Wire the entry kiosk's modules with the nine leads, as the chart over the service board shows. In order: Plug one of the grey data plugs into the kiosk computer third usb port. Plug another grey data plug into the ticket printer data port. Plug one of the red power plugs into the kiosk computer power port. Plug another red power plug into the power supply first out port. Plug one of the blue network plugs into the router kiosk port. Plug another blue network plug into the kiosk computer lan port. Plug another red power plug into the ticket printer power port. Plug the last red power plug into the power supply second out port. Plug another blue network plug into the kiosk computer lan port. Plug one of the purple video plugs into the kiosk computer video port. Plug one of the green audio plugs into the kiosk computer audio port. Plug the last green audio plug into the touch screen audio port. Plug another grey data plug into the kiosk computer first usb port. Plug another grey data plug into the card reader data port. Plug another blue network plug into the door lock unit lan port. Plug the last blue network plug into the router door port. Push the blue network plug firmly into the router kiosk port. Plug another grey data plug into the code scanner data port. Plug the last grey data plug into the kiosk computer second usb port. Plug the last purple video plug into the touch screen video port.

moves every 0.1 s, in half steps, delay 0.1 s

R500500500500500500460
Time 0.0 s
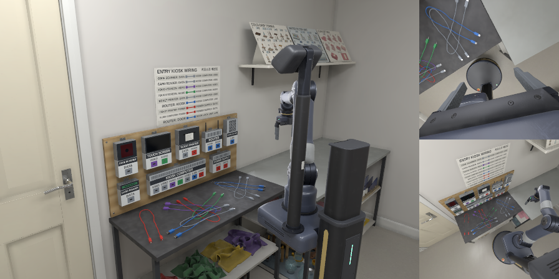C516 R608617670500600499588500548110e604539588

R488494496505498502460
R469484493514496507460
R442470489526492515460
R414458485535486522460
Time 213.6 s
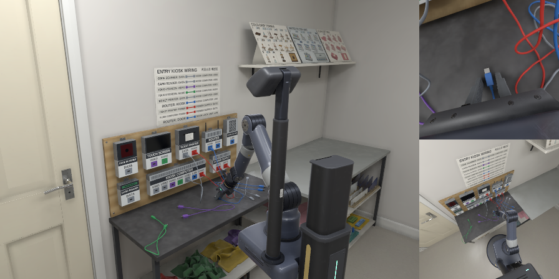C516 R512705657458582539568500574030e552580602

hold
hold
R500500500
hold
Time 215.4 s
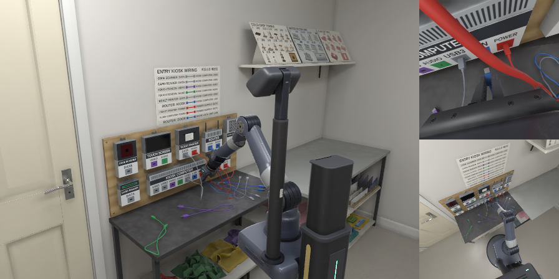C516 R485685680459580543572500569013e544582600

R487498516
R497498503
hold
hold
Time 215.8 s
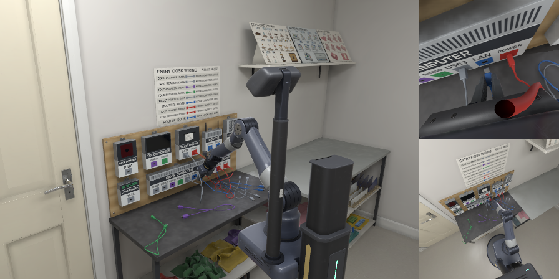C516 R483685683459580543572500569013e543584602

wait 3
R502498499
R499498503
R494496507
R493496509
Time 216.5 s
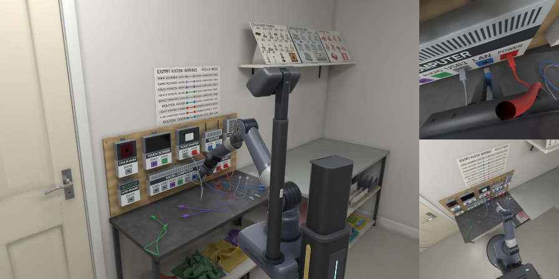C516 R483685683459580543573500569013e542585602

R494498507
R494498507
R494498507
R494498507
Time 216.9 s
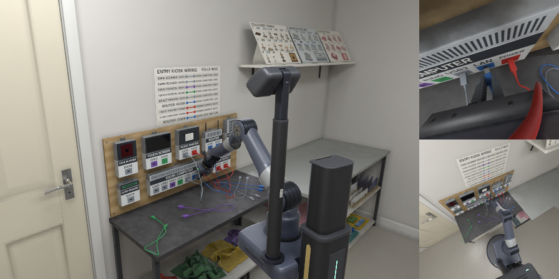C516 R481685685459580543572500569013e541586603

R494498507
R494498507
R493498509
R491498510
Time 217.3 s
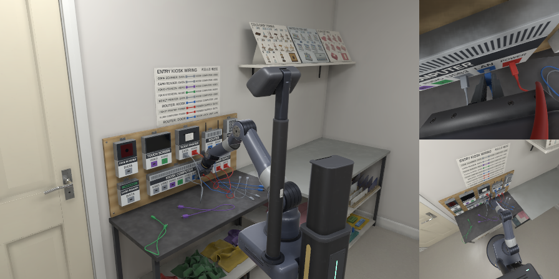C516 R480685687459580543572500569013e541587604

R491498510
R488498513503500501500
R486498514
R486498514
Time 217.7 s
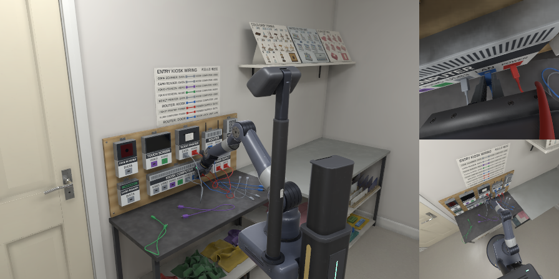C516 R479685688459581543572500569013e540589605

R485498517
R482498520
R500500500501500502500
R498500501503500503500
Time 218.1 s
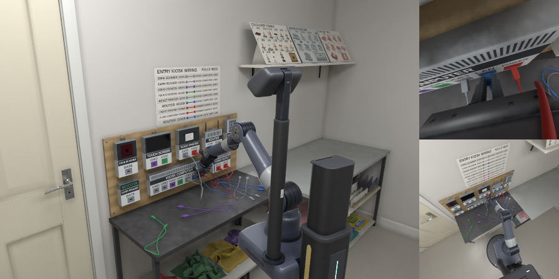C516 R479685688460581542572500569013e540589605

hold
hold
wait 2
R500498500503500503500
R503498497
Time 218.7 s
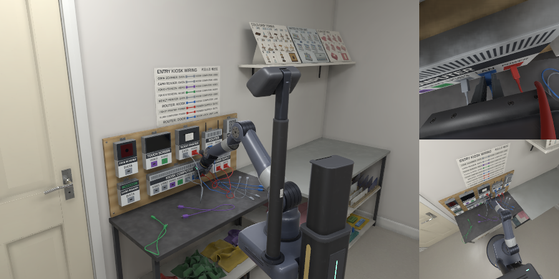C516 R479685688459580543572500569013e540588604

hold
R503498497
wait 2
R503498497500500500511
hold
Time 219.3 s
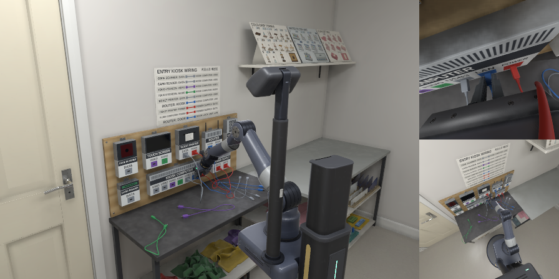C516 R479685688459580544572500569017e540588604

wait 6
R504498498
hold
hold
hold
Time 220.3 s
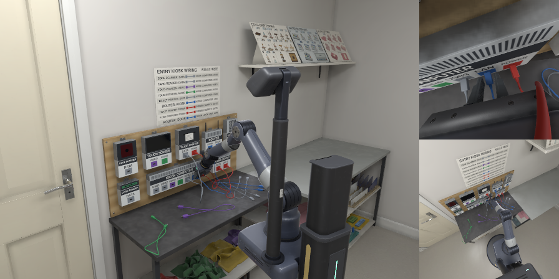C516 R479685687458580544572500569024e540588604

R516492485500500500511
R534486467
R555480445500498500500
R570482428500496500500
R581486417499494498500
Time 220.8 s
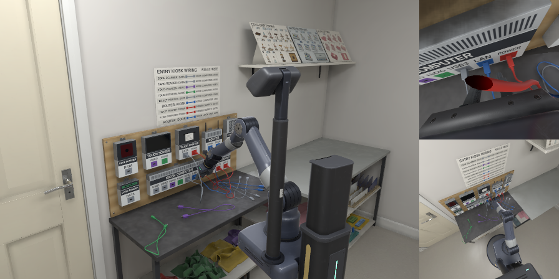C516 R487682679458580543572500570035e547578597

R582494415499492498500
R583498412500490500500
R580500409500490500500
R558500399499486498500
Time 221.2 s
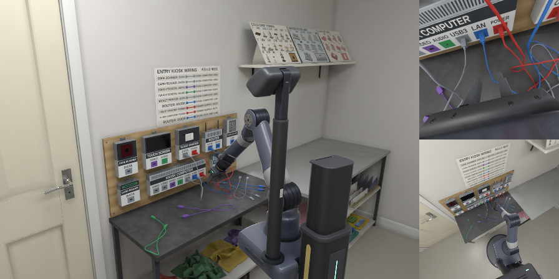C516 R505680660456580541567500574035e557568586

R528502389497480499500
R485504389497474499500
R446504394499472498500
R421504401499472498500
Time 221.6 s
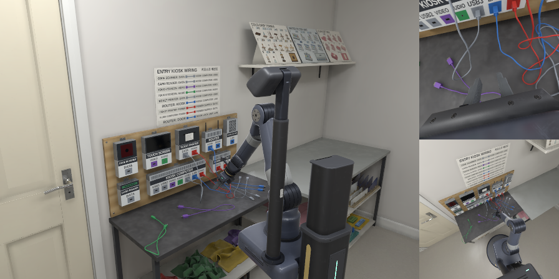C516 R507681637451581533555500583035e559563576

R411504409497472499500
R407508419497472499500
R401514437498472501500
R398526477498476501500
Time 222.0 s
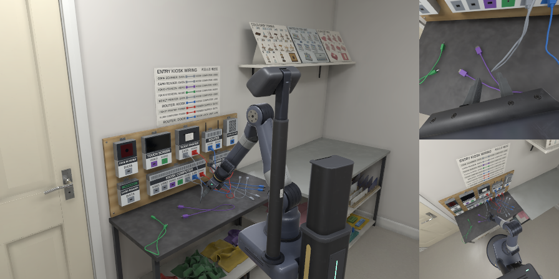C516 R487682619447582522537499593035e550564573

R402538520500480500500
R411546551500486500500
R425544565500490500500
R445534557498492501500
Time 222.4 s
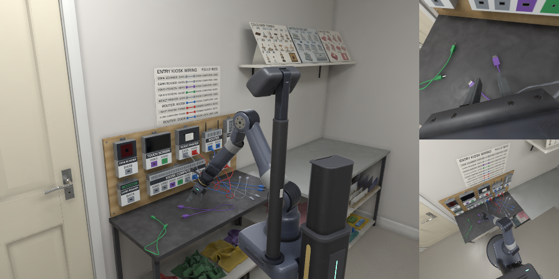C516 R467691624445582515525499597035e535576584

R463522541
R481510523501498502500
hold
R501498502
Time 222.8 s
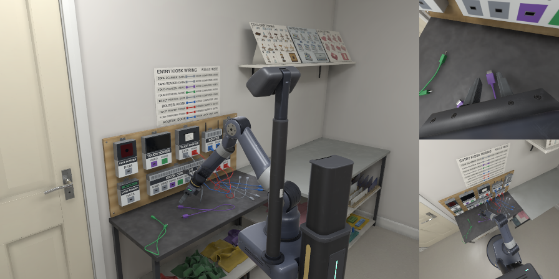C516 R460696631444582512522500598035e532581588

hold
hold
hold
hold
R499510498500502500500
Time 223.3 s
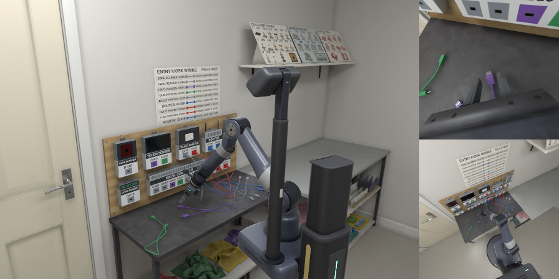C516 R460696631444582513522500598035e532581588

R499522498
R497532497
R497534499
R497528499
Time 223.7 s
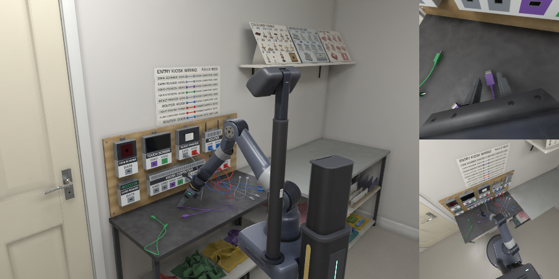C516 R459702631444582513522500597035e528585590

R500516500500502500500
R502506499
hold
hold
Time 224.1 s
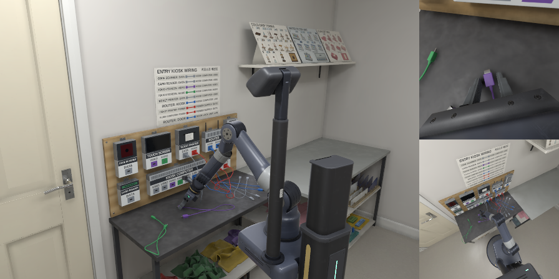C516 R459705631444582513523500597035e527586591

R502498499500500500464
hold
hold
hold
hold
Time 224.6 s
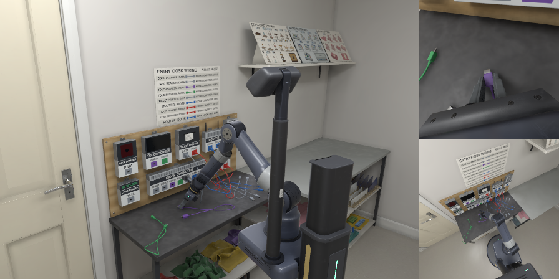C516 R459705631444582513523500597019e527586591

hold
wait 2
R502478499
R503454501
R504426509500510500500
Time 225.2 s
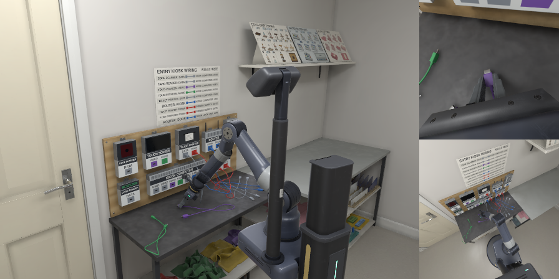C516 R459700631444582513523500597018e529584589

R506414519500524500500
R505432528500536500500
R507464532498542501500
R505482535498544501500
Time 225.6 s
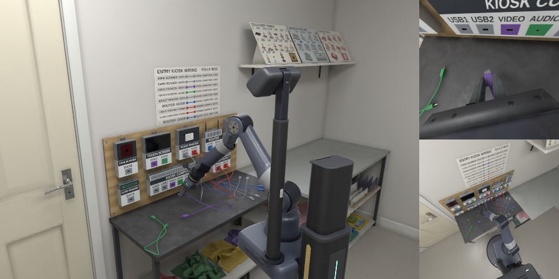C516 R460687637449582526545500589018e534577584

R504488535500542500500
R494490539500538500500
R479492554501532502500
R466496559501524502500
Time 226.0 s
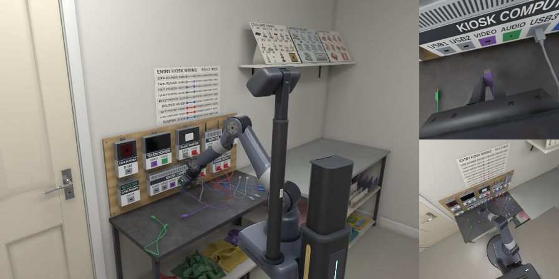C516 R458685646458582539568500573018e531579584

R464498549
R470498534500504500500
R487496516
hold
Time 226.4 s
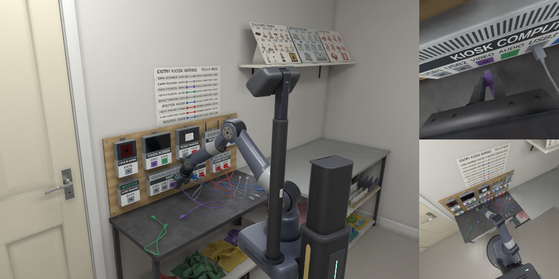C516 R451685654460582541572500569018e527584587

hold
hold
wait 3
R501498502
R498498505502500499500
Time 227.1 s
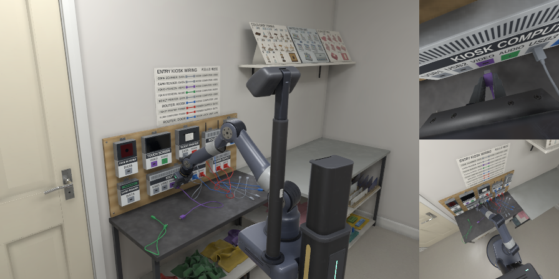C516 R452685654460582541572500569018e527584588

R497496508
R494496507
R495496509501502502500
R495498509
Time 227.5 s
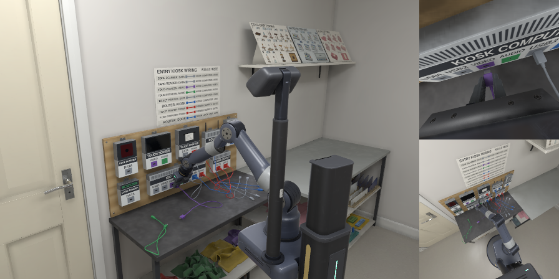C516 R450684656460582542572500569018e526585588

R494498507
R494498507
R494496507
R495498509
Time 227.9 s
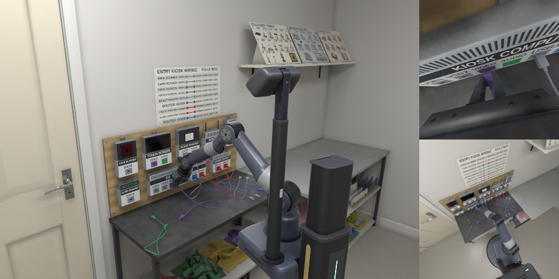C516 R449684657460582542573500569018e525587589

R493498509
R490498513
R488498513
R487498516
